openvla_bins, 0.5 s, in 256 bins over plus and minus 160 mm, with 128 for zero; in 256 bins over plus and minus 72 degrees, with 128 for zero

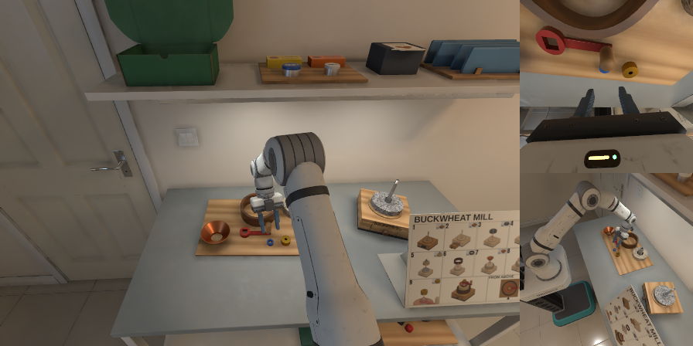R 38 201 865, 14 98 15, 96 -17 21, 45. Base. Camera 784, 0 -79 -61

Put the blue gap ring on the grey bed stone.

128 161 152 128 128 128 104 128 128 128
